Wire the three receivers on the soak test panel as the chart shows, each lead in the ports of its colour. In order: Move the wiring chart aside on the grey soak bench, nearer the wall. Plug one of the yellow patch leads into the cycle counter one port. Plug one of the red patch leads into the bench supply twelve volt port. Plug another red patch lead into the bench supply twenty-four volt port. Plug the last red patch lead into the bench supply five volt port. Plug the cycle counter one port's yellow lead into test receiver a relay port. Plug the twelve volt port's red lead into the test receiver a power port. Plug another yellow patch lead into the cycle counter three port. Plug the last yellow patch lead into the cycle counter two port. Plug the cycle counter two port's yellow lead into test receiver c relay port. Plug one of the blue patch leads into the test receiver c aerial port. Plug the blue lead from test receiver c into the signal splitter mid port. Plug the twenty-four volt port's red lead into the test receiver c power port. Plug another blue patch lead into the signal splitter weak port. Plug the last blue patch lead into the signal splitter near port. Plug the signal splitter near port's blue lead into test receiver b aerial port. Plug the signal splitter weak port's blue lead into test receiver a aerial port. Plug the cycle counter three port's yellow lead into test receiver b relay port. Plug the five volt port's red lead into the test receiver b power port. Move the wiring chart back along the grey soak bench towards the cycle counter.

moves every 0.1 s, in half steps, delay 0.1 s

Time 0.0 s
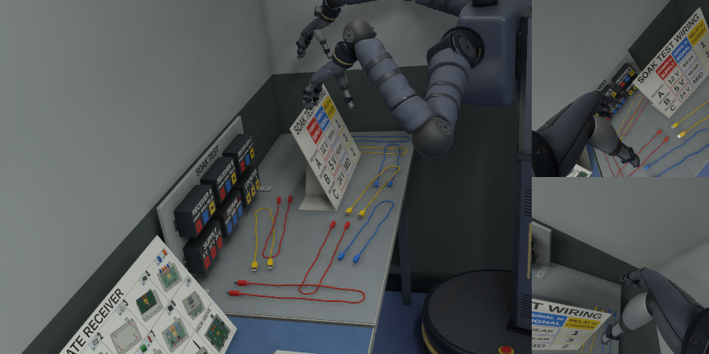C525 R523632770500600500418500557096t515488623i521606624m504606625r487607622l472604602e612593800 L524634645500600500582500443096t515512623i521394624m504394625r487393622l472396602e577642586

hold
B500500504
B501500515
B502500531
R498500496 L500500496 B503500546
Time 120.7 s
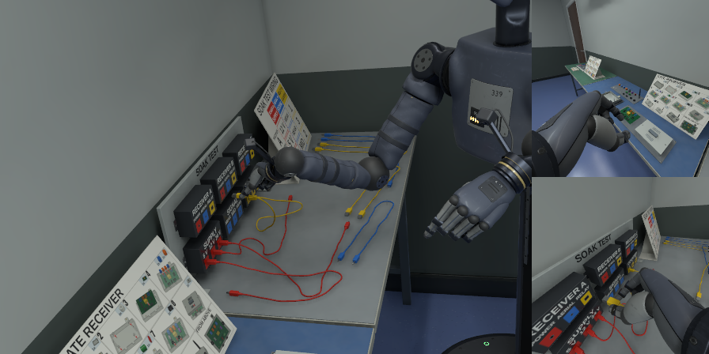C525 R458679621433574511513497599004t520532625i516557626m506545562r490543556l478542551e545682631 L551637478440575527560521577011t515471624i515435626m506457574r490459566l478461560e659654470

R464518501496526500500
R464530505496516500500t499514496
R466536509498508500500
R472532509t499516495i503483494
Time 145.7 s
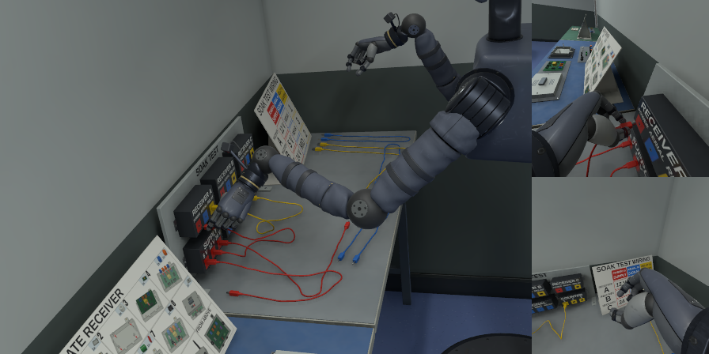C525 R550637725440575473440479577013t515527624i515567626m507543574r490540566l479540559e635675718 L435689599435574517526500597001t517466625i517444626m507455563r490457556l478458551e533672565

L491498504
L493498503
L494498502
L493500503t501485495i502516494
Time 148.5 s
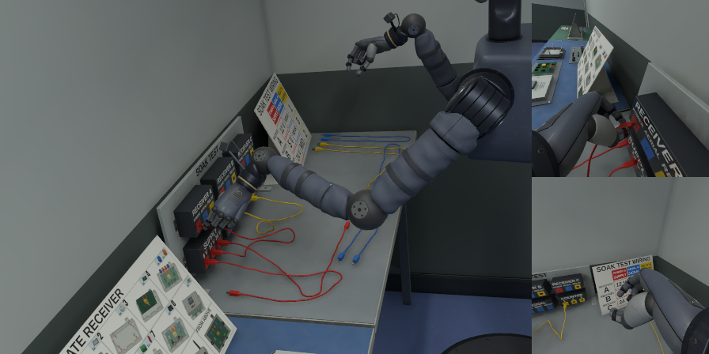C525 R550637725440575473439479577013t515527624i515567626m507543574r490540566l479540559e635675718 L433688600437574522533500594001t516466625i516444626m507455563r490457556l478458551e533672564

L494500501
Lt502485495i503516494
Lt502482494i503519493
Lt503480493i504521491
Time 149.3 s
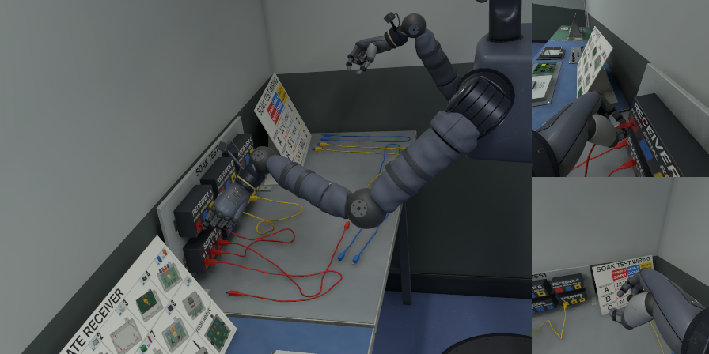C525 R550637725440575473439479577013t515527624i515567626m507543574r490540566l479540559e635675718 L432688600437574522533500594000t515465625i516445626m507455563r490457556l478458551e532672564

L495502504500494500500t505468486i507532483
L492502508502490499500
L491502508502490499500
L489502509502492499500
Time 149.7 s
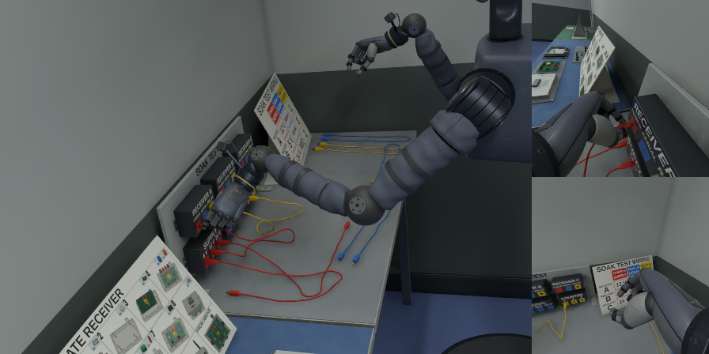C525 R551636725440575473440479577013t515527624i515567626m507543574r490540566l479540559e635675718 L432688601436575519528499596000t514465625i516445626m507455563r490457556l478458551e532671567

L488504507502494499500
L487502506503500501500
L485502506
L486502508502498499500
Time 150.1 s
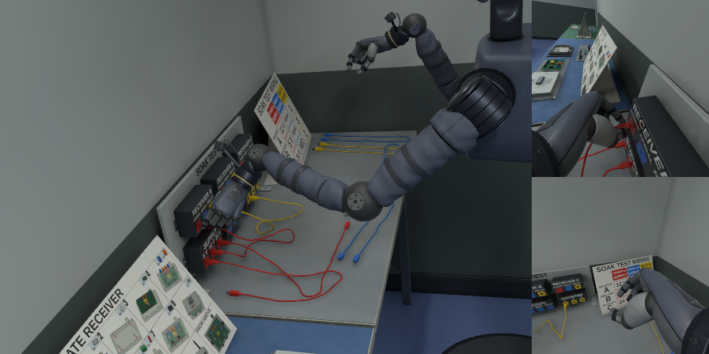C525 R551636725440575473439479577013t515527624i515567626m507543574r490540566l479540559e635675718 L431688600436574518525498597000t512465624i516445626m507455563r490457556l478458551e531669569

L488502512500490500500t510469486
L488506514500488500500
L488510512
L486508508501506502500
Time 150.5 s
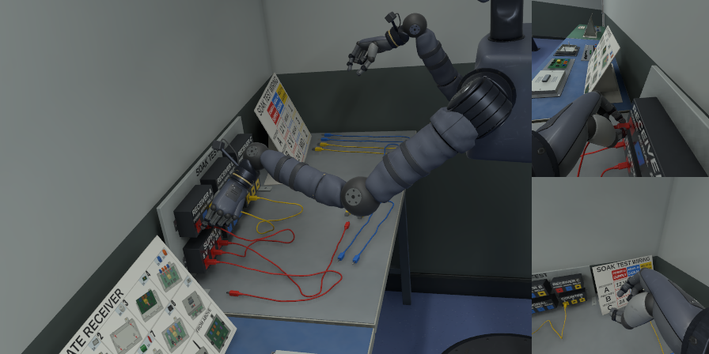C525 R551636725440575473440479577013t515527624i515567626m507543574r490540566l479540559e635675718 L431688601435575514519498598000t511464624i516444626m507455563r490457556l478458551e530668572

L486506504501516502500e499504477
L490504502500510500500
L490504507500500500500
L490504507500496500500
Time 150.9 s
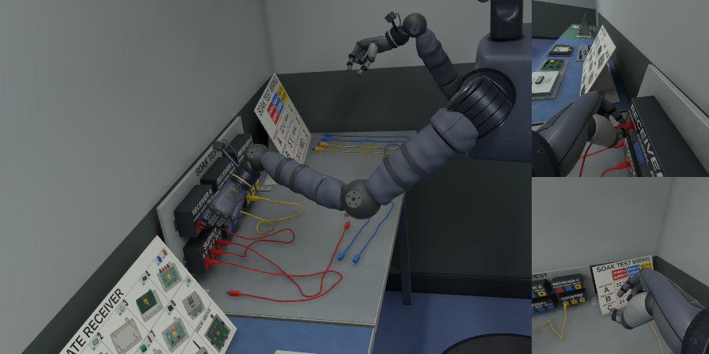C525 R551636725440575473440479577013t515527624i515567626m507543574r490540566l479540559e636675718 L430688601435574517524498597000t513465624i516445626m507455563r490457556l478458551e530668570

Lt510469485i507531483
L490504507
hold
L492504506
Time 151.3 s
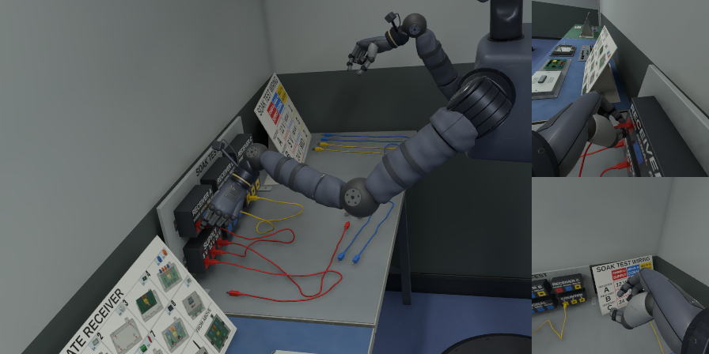C525 R551636725440575473440479577013t515527624i515567626m507543574r490540566l479540559e636675718 L430688601435575516522498597000t513464624i516444626m507455563r490457556l478458551e530667571

L498502501
L504500498
hold
Lt507476491i505524489
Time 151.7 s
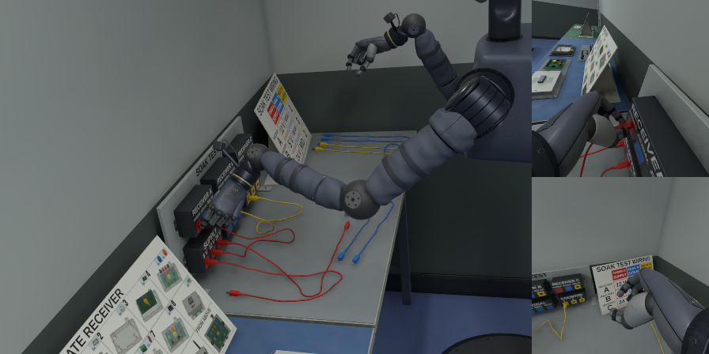C525 R550637725440575473440479577013t515527624i515567626m507543574r490540566l479540559e636675718 L431688601435574516523498597000t515465624i516445626m507455563r490457556l478458551e530668570

L500498500t502492498i501509497
Lt500501500i500499500
Lt500502500i500498500
Lt501503500i500497500
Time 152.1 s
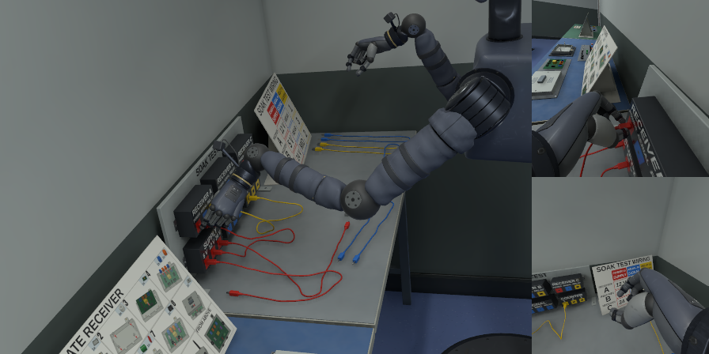C525 R550637725440575473440479577013t515527624i515567626m507543574r490540566l479540559e635675718 L431688601435574517523498597003t514467625i516443626m507455563r490457556l478458551e530668570

Lt500503499i499496499
Lt501506499i499492499m500502503r500502504l501501504
Lt500503500i499494500m500501507r500501504l500501503
Lm500501505r500502507l501502506
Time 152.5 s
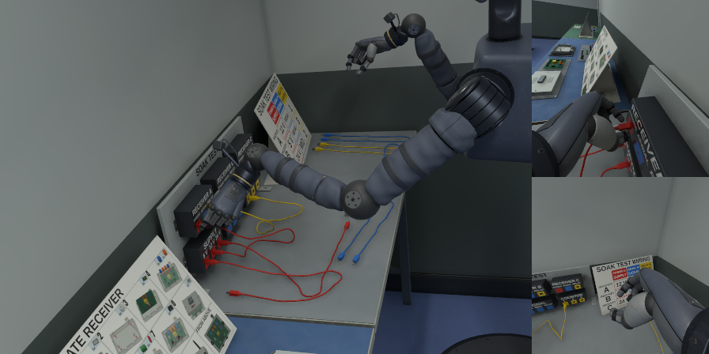C525 R550637725440575473439479577013t515527624i515567626m507543574r490540566l479540559e635675718 L431687601435574517523498597010t515471624i515437625m507456565r490458558l478459553e530668570

Lm500500503l500500503
Lt500499500m500500502r500500504l500500503
Lr500500502l500500502
Lm500500502r500500502
Lm500500502
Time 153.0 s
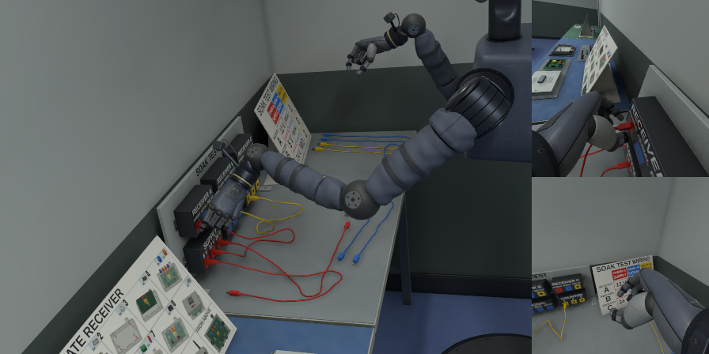C525 R550637725440575473439479577013t515527624i515567626m507543574r490540566l479540559e635675718 L431687601435574517523498597011t515471624i515435626m507457570r490460565l478460558e530668570

Lm500500502r500500501l501500501
L502498499m500500502
L510482498500504500500m499500502l501501501
L517464495500510500500m499500502
L522452490496520502500m500499502
L525448487494530501500m500499501
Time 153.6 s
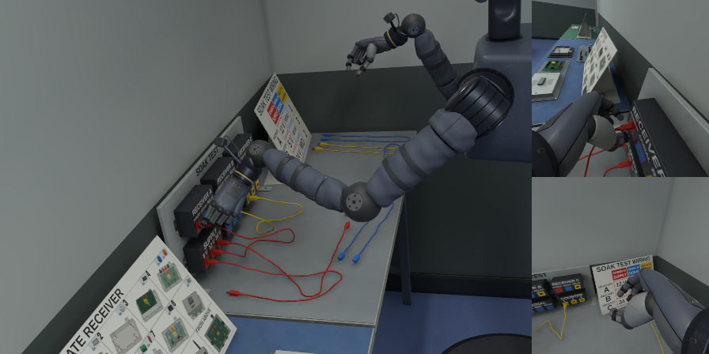C525 R550637725440575473439479577013t515527624i515567626m507543574r490540566l479540559e635675718 L433684601436574519526498597011t515471624i515435626m506457573r490460566l479461560e531669567

L530450489494538501500
L534452492494538502500e508506433
L538454497494538502500e509502435
L539456499494538502500e509500440
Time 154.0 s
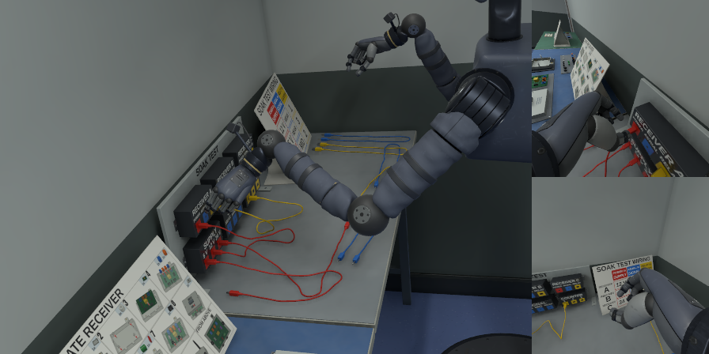C525 R550637725440575473439479577013t515527624i515567626m507543574r490540566l479540559e636675718 L439673599441575531549503587011t515471624i515435626m506456574r490460566l479461560e532672555

L541460500494538502500e510500441
L543462499495538504500e510496443
L544464501495538504500e513494444
L544464501495538504500e512490447
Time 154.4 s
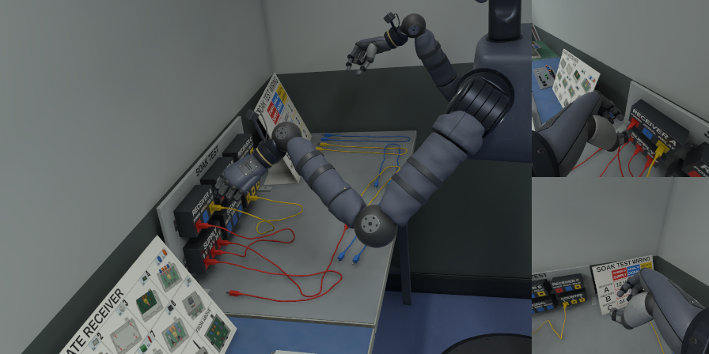C525 R550637725440575473439479577013t515527624i515567626m507543574r490540566l479540559e635675718 L448664600450575543571508570011t515471624i515435626m506456574r490460566l479461560e534671542

L545464503497538503500e510488448
L546464502497536503500e510486448
L546466502497536503500
L545466503498538505500
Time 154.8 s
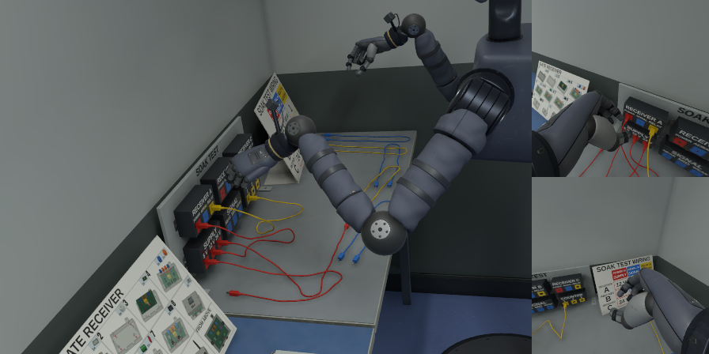C525 R550637725440575473439479577013t515527624i515567626m507543574r490540566l479540559e635675718 L459657600461575553587512548011t515471624i515435626m506456574r490460566l479461560e537669531

L545466503498538505500
L545464503498538505500
L545464503498538505500
L545464503498538505500
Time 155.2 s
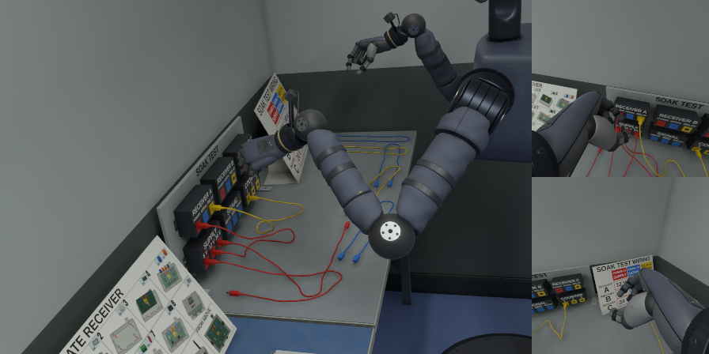C525 R550637725440575473439479577013t515527624i515567626m507543574r490540566l479540559e635675718 L468650601472575560596516525011t515471624i515435626m506456574r490460566l479461560e539665521

L547464504498536505500
L550462505500530504500
L552460504502518504500
L548464505
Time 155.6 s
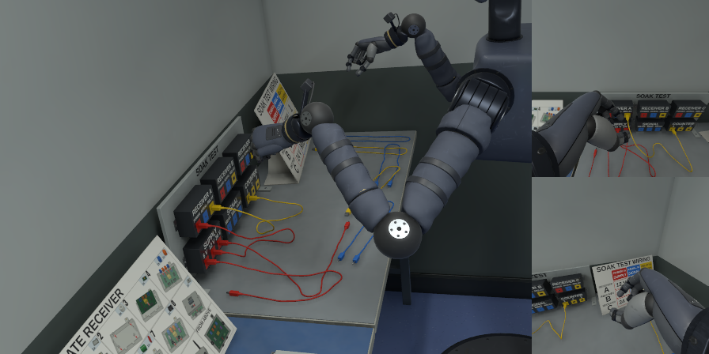C525 R550637725440575473439479577013t515527624i515567626m507543574r490540566l479540559e635675718 L478643602485575564598520499011t515471624i515435626m506456574r490460566l479461560e541660514

L530478504500502500500
hold
hold
L499500498
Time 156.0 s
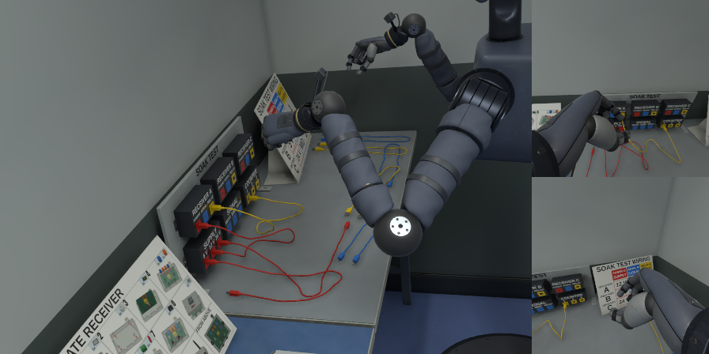C525 R550637725440575473439479577013t515527624i515567626m507543574r490540566l479540559e635675718 L486636603488575565598521494011t515471624i515435626m506456574r490460566l479461560e540658513

B500500501
B502500508
B506500521
R497500499 B511500537
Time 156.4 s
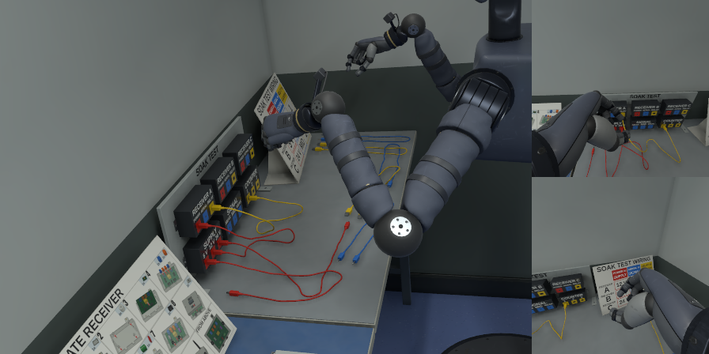C525 R549637725440575473439479576013t515527624i515567626m507543574r490540566l479540559e634675718 L486636602488575565598521494011t515471624i515435626m506456574r490460566l479461560e541658512

R492502497 L494502496 B515501551
B518501561
B520501568
R499498498 L501500498 B521501571
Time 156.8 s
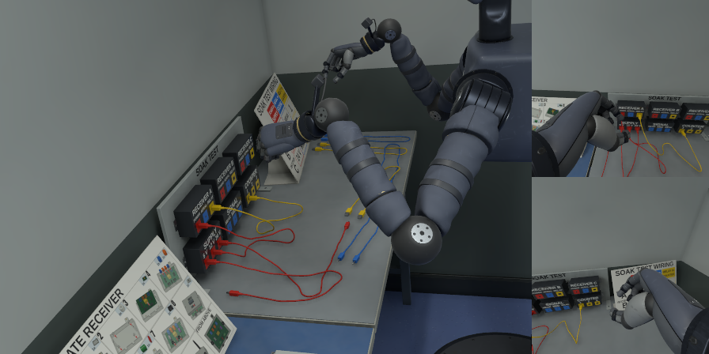C525 R527637713445575464429479567013t515527624i515567626m507543574r490540566l479540559e613675719 L482636583479575563597521508011t515471624i515435626m506456574r490460566l479461560e549658502

B521501573
B520501569
B518501563
B516501552
